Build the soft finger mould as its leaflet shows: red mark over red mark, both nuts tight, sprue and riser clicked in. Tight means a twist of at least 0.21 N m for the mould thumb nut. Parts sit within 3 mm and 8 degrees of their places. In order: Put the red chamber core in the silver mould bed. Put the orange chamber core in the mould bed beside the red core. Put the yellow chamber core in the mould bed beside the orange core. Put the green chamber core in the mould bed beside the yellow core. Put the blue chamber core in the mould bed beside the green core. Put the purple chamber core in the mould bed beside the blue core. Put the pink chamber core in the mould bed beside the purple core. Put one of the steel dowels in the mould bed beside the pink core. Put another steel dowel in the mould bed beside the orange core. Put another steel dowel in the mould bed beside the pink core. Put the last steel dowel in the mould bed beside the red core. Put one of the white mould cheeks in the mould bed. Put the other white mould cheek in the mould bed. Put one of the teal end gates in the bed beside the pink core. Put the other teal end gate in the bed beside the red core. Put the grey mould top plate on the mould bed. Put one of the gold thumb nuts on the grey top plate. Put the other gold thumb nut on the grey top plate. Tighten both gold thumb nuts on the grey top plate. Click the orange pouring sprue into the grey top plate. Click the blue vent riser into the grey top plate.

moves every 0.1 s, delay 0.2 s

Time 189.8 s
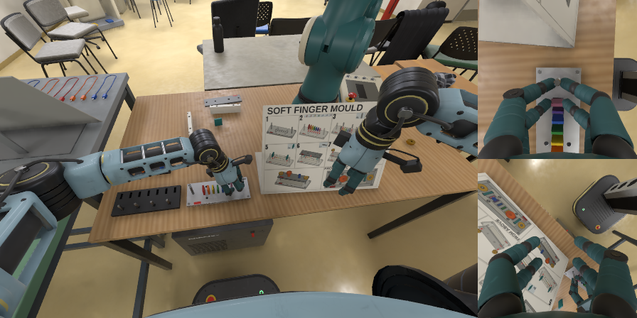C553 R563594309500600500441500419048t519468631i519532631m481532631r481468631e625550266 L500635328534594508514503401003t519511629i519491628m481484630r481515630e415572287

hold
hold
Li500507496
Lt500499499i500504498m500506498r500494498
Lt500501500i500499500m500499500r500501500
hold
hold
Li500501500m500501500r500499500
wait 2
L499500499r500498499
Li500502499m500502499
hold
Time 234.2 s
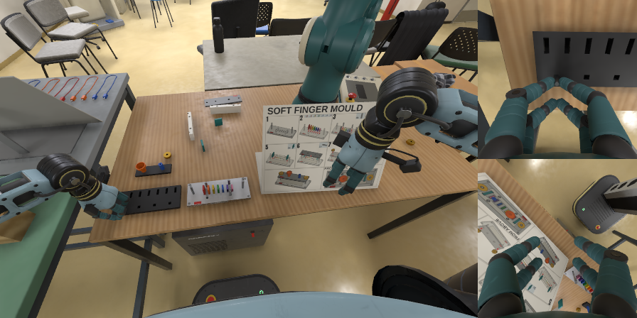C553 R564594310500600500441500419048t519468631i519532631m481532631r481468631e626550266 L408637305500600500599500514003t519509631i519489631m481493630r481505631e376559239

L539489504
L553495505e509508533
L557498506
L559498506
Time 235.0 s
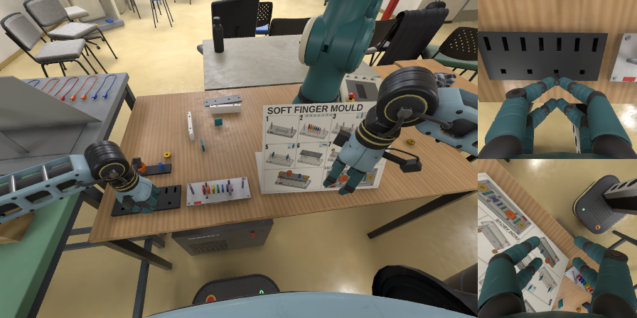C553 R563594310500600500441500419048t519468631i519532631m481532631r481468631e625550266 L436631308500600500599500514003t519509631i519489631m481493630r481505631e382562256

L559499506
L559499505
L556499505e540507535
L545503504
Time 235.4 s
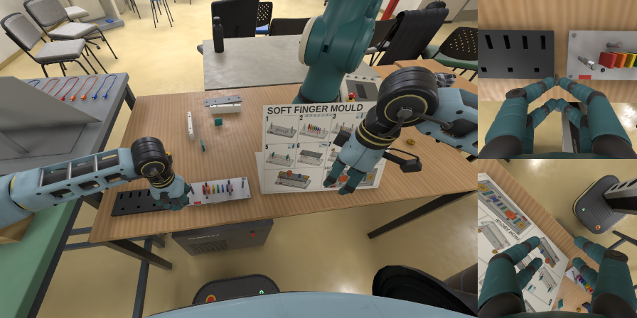C553 R563594310500600500441500419048t519468631i519532631m481532631r481468631e625550266 L458631310500600500599501514003t519509631i519489631m481493630r481505631e393568271

L532506503
L517506501
hold
hold
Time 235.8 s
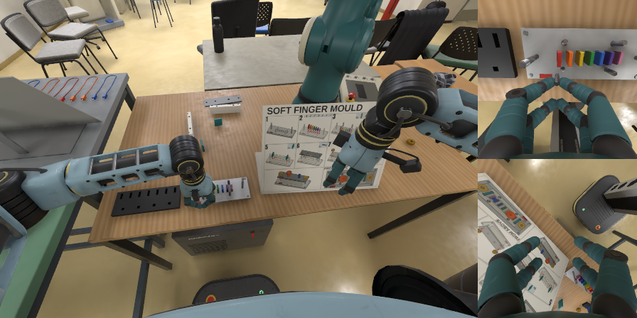C553 R563594309500600500441500419048t519468631i519532631m481532631r481468631e625550266 L475632312499600499599501514003t519509631i519489631m481493630r481505631e405570282

hold
hold
hold
hold
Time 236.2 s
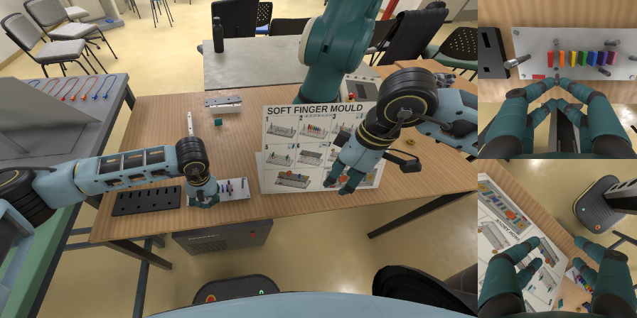C553 R563594310500600500441500419048t519468631i519532631m481532631r481468631e625550266 L477633312500600500599500514003t519509631i519489631m481493630r481505631e407571282

hold
L498500499
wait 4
L499499501500500501500
L499500503499500502500
L499501505499500502500
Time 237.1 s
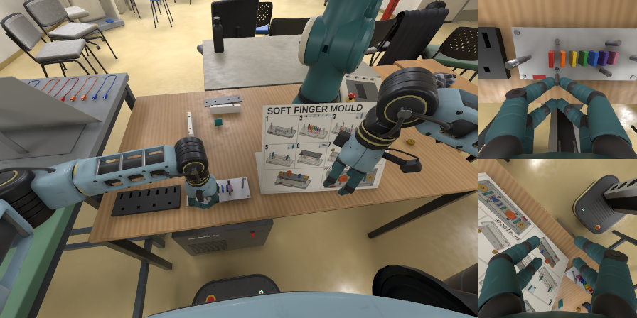C553 R563594310500600500441500419048t519468631i519532631m481532631r481468631e625550266 L476633312500600500599500514003t519509631i519489631m481493630r481505631e406571282

L499502505499500502500
L499502503
L499502500
L499502499
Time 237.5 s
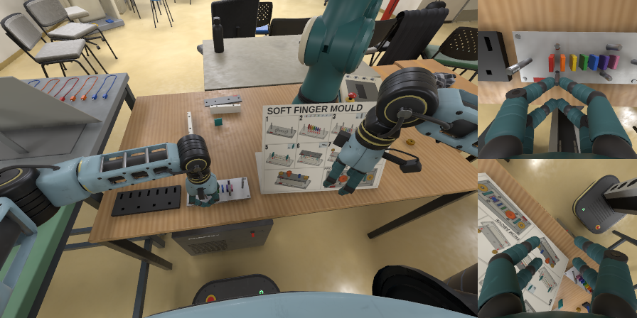C553 R563594310500600500441500419048t519468631i519532631m481532631r481468631e625550266 L476634314498600499599502514003t519509631i519489631m481493630r481505631e408571283

L499502499501500500500
L499502499
L500502499
L500503499
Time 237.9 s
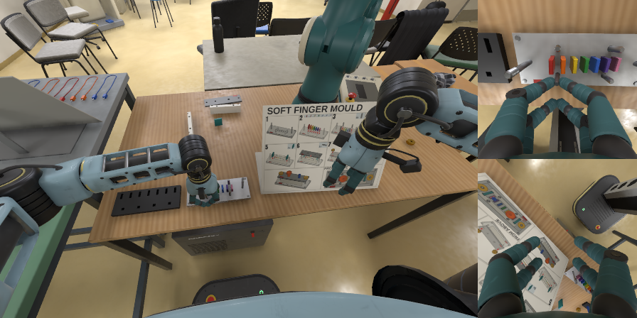C553 R563594310500600500441500419048t519468631i519532631m481532631r481468631e625550266 L476635315497600499599503514003t519509631i519489631m481493630r481505631e408571283

L500504499
L499504499
L499504499
L499503499
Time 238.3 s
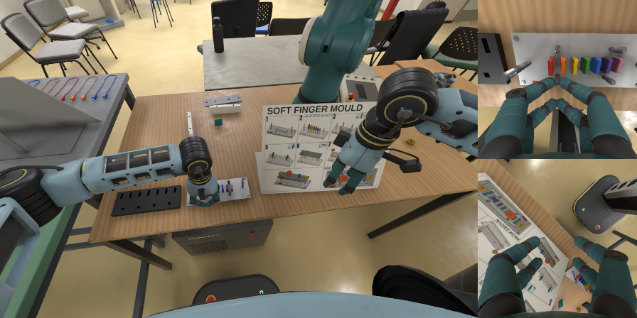C553 R563594310500600500441500419048t519468631i519532631m481532631r481468631e625550266 L476636314497600499599503514003t519509631i519489631m481493630r481505631e408572283

hold
hold
hold
Lt500497499i500505498m500503498r500496498
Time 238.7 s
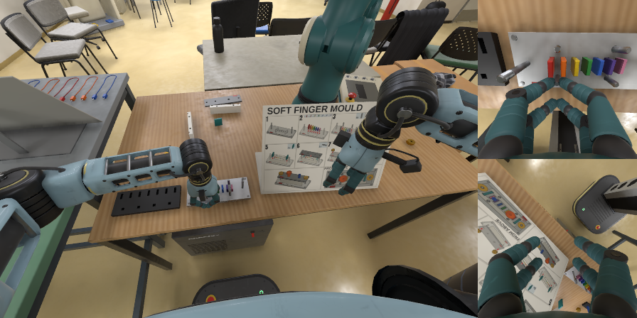C553 R563594310500600500441500419048t519468631i519532631m481532631r481468631e625550266 L476637314497600499599503514003t519509631i519489631m481493630r481505631e408572283

Lt500500501i500501500m500499500r500499500
Lt500502500i500498500m500498500r500502500
Lt500504500i500496500m500496500r500505500
Lt500509499i500491499m500492500r500512500
Li500493499m500492500
Lt500504500i500496500
hold
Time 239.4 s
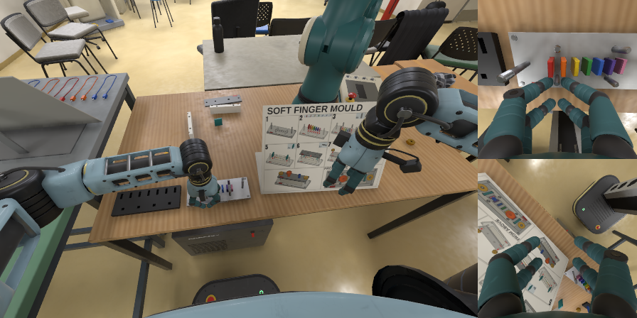C553 R563594310500600500441500419048t519468631i519532631m481532631r481468631e625550266 L476637314497600499599503514013t519514631i519485632m481489631r481510631e408572283

Li500501500m500498500
hold
hold
L499489499
L497479498500503500500t500505500i500495500m500495501r500505500
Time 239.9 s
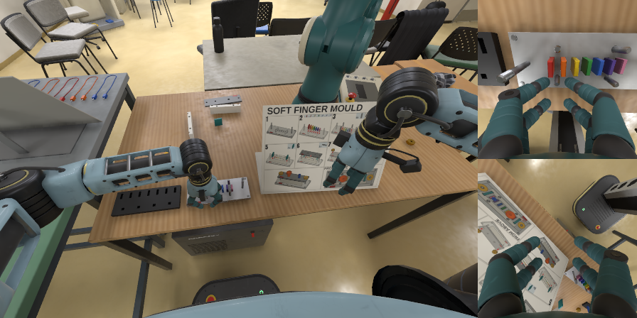C553 R563594310500600500441500419048t519468631i519532631m481532631r481468631e625550266 L476637314497600499599503514020t519518631i519482631m481482631r481518631e408572283

L492473497499517500500
L487475496499534500500
L483476495499546499500m500498500
L481477494499551499500
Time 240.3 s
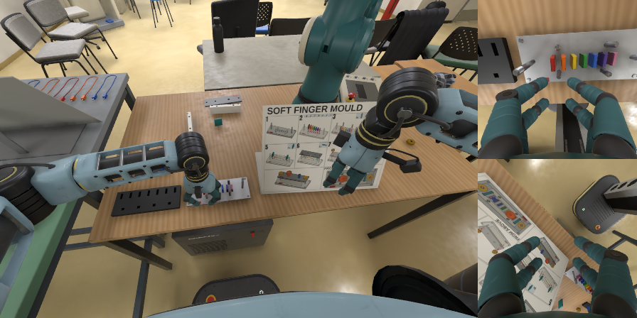C553 R563594310500600500441500419048t519468631i519532631m481532631r481468631e625550266 L474630314497600499600503502028t519522631i519478631m481479631r481522631e407570283

L480477493498552499500
L480477494499552499500
L480478494499552499500
L480478494499553499500
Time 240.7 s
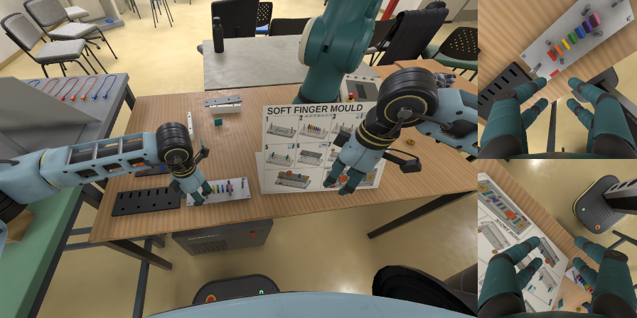C553 R563594310500600500441500419048t519468631i519532631m481532631r481468631e625550266 L468622312498600500582502443030t519523631i519477631m481477631r481523631e401563280

L479478493499553500500
L479478493499553500500
L480477494499552500500
L481478494499552500500
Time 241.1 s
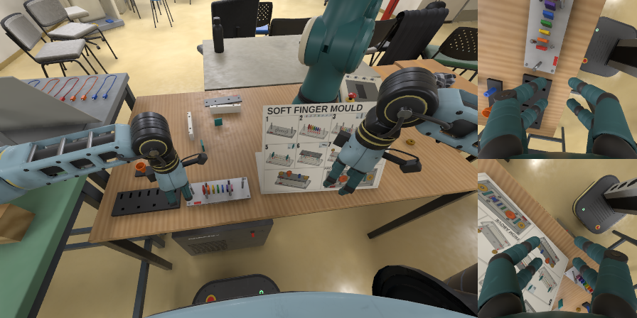C553 R563594310500600500441500419048t519468631i519532631m481532631r481468631e625550266 L461614310499600500530501405030t519523631i519477631m481477631r481523631e394558275

L481479494500549500500
L483482495500544500500
L489487496499529500500
L495494498499515500500
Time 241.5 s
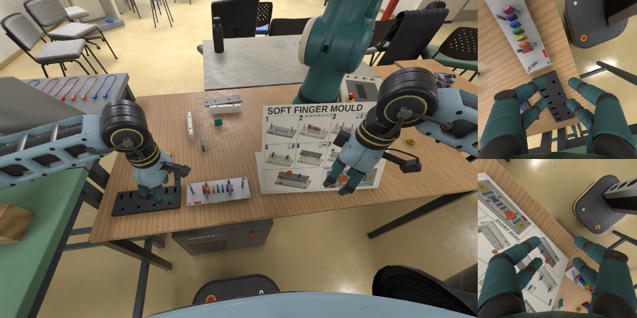C553 R563594310500600500441500419048t519468631i519532631m481532631r481468631e625550266 L454606308500600501468501405030t519523631i519477631m481477631r481523631e389555270

hold
hold
hold
hold
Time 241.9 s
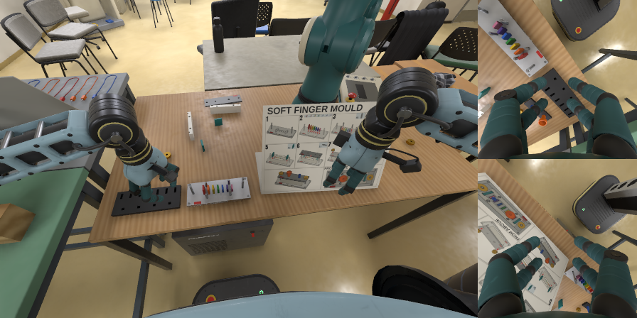C553 R563594310500600500441500419048t519468631i519532631m481532631r481468631e625550266 L452604308500600500450500413030t519523631i519477631m481477631r481523631e387553268

B500501496
B501502489
B502502480
B503503473
B503505465
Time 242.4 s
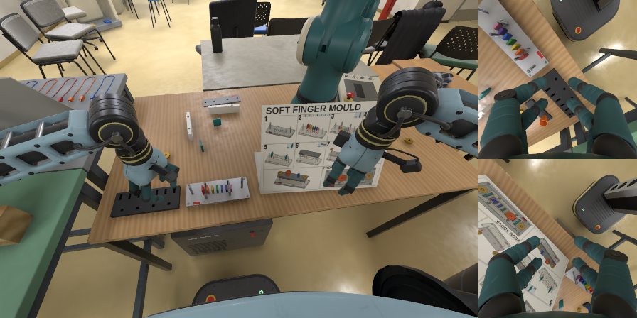C553 R563594310500600500441500419048t519468631i519532631m481532631r481468631e625550266 L452604308500600500450500413030t519523631i519477631m481477631r481523631e387553268

B504506458
B504507451
B505508444
B506508438
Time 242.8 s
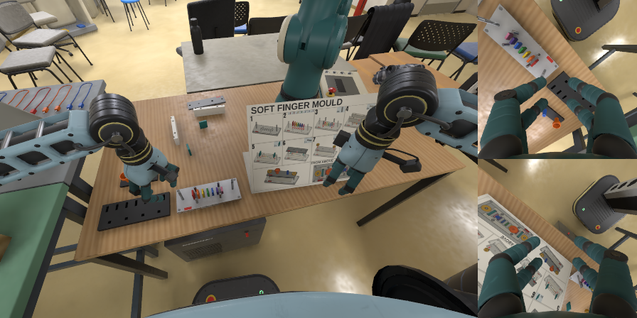C553 R563594310500600500441500419048t519468631i519532631m481532631r481468631e625550266 L452604308500600500450500413030t519523631i519477631m481477631r481523631e387553268

B507509433
B507509429
B507510425
B507510422
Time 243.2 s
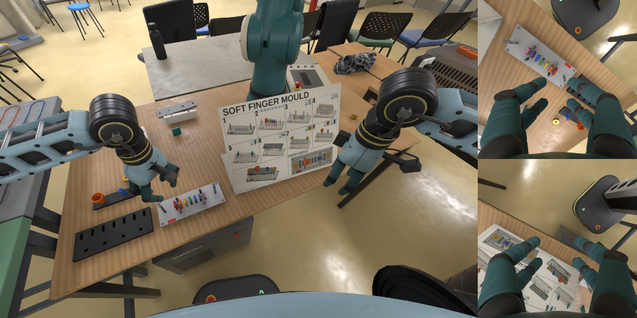C553 R563594310500600500441500419048t519468631i519532631m481532631r481468631e625550266 L452604308500600500450500413030t519523631i519477631m481477631r481523631e387553268

B508511419
B508511417
B508511416
B508511416
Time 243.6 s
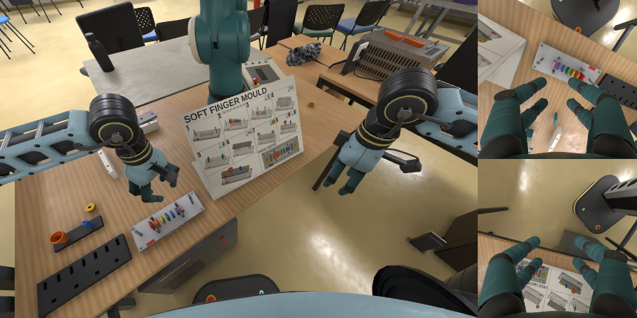C553 R563594310500600500441500419048t519468631i519532631m481532631r481468631e625550266 L452604308500600500450500413030t519523631i519477631m481477631r481523631e387553268

B508511417
B508511419
B508511421
B507510424
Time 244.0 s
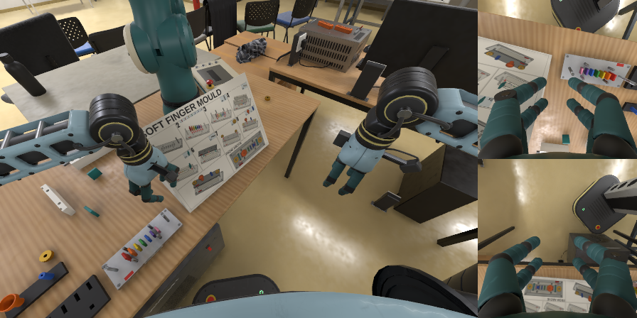C553 R563594310500600500441500419048t519468631i519532631m481532631r481468631e625550266 L452604308500600500450500413030t519523631i519477631m481477631r481523631e387553268

B507509428
B507509432
B506509437
B505508443
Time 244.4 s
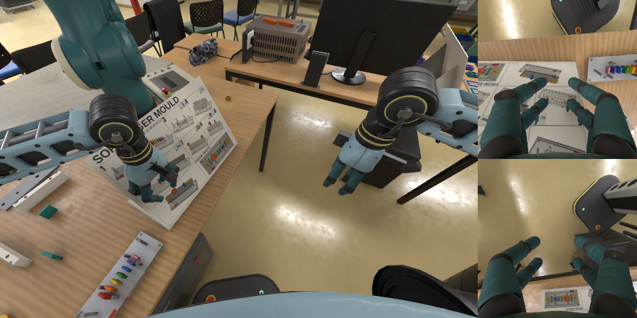C553 R564594310500600500441500419048t519468631i519532631m481532631r481468631e626550266 L452604308500600500450500413030t519523631i519477631m481477631r481523631e387553268

B505506450
B504506456
B503505463
B502504471
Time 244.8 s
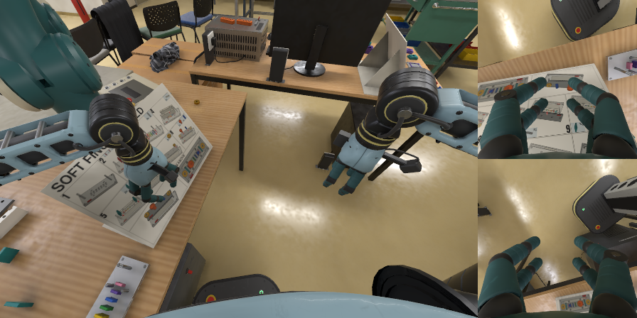C553 R564594310500600500441500419048t519468631i519532631m481532631r481468631e626550266 L452604308500600500450500413030t519523631i519477631m481477631r481523631e387553268

B502503479
B501502487
B501501494
hold
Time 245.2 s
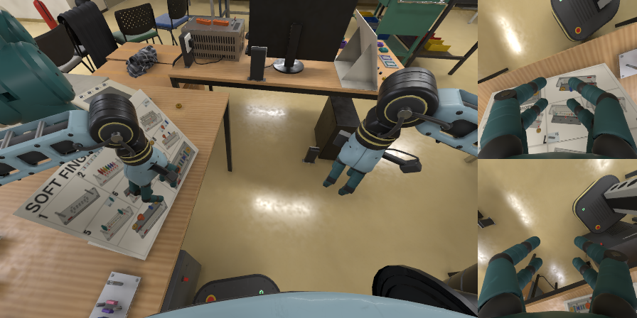C553 R563594310500600500441500419048t519468631i519532631m481532631r481468631e625550266 L452604308500600500450500413030t519523631i519477631m481477631r481523631e387553268

hold
hold
hold
L490490497500496500500
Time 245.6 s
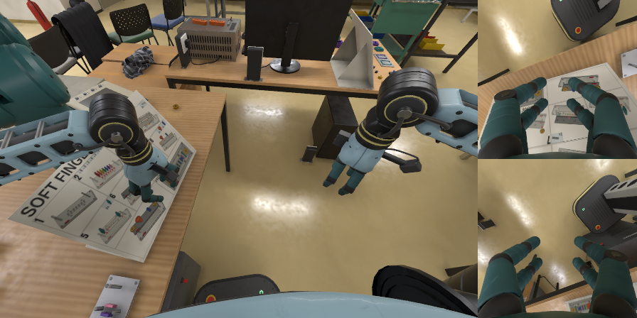C553 R563594310500600500441500419048t519468631i519532631m481532631r481468631e625550266 L452604308500600500450500413030t519523631i519477631m481477631r481523631e387553268

L479479494500492500500
L467466491500487500500
L460459489500484500500
L456456488500482500500
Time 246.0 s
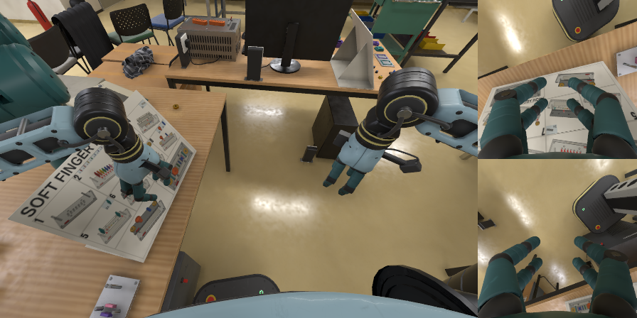C553 R563594310500600500441500419048t519468631i519532631m481532631r481468631e625550266 L448600307500600500456500410030t519523631i519477631m481477631r481523631e385552265

L453457488500481501500
L451464488499480501500
L449473487499479501500
L447481486499478500500
